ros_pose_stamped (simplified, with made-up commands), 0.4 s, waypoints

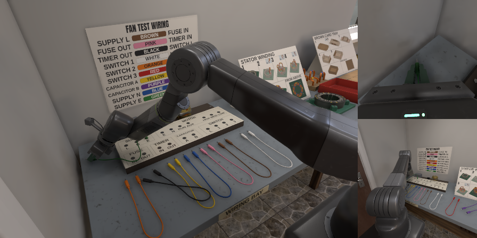R 760 480 838, 43 55 -72, 79 -62 0, 11. Base. Camera 29 431 1335, 78 -38 -49, -48 -88 -9
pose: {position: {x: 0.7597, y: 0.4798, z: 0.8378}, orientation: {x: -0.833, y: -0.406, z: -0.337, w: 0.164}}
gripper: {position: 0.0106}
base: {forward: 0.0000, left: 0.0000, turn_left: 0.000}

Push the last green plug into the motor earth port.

pose: {position: {x: 0.7574, y: 0.4755, z: 0.8678}, orientation: {x: -0.832, y: -0.406, z: -0.340, w: 0.165}}
gripper: {position: 0.0000}
base: {forward: 0.0002, left: -0.0007, turn_left: 0.000}
